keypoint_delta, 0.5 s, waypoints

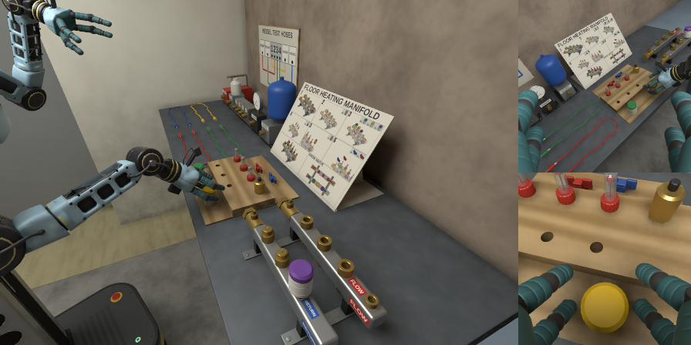R -159 460 646, 57 69 44, 61 1 -79, 53, tips 19 -35 131, 19 35 131, -19 35 131, -19 -35 130. L -502 65 890, 89 44 -16, -28 24 -93, 112, tips 19 66 131, 19 -66 131, -19 -66 131, -19 66 131. Base. Camera 514, -2 54 84, 100 4 0

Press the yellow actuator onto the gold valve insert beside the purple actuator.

R500501500516501479486500519t500513499i500484498m500484498r500513499 B500500500
